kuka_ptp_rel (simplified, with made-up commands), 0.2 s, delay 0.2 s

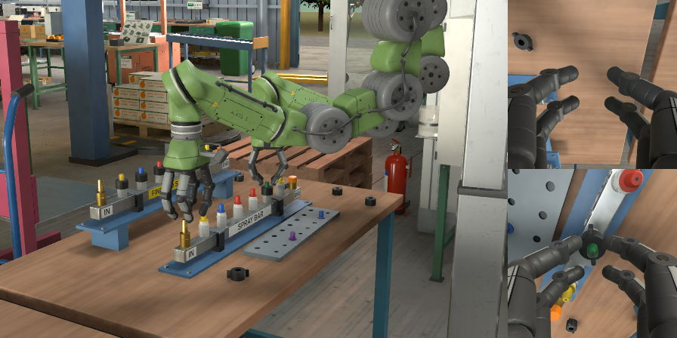R joints -20 -8 41 79 123 144 124, 455 -63 121, 1 0 -100, 95 32 1, 19, tips 19 -18 146, 18 18 146, -18 18 145, -18 -17 146. L joints 41 1 56 59 112 157 -29, 426 496 204, 0 0 -100, 17 99 0, 28, tips 18 22 147, 18 -22 146, -18 -22 147, -18 22 147. Torso joints 797. Base. Camera -148 1669 633, 34 -91 -26, -94 -35 0

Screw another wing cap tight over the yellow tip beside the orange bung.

R: PTP_REL {A1 4.14, A2 -0.78, A3 3.37, A4 -3.93, A5 1.71, A6 -2.43, A7 -20.92}
R: GRIP(32.2)
L: PTP_REL {A1 0.04, A2 0.06, A3 -0.08, A4 -0.01, A5 0.06, A6 -0.04, A7 0.00}
L: GRIP(28.4)
